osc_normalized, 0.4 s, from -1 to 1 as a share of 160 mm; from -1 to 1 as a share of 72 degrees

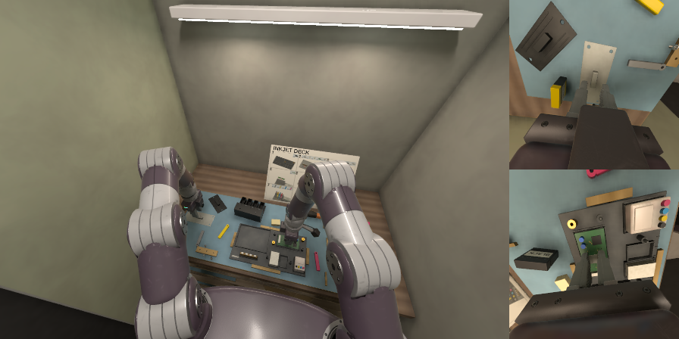R 411 -63 50, 0 0 -100, -100 5 0, 17. L 460 377 65, 0 -1 -100, -100 6 0, 26. Base. Camera 24 17 842, 70 13 -70, 18 -98 0

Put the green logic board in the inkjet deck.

[0.002, 0.004, -0.048, 0.000, 0.000, 0.000, 0.76, 0.000, 0.000, 0.000, 0.000, 0.000, 0.000, 0.45, 0.000, 0.000, 0.000]
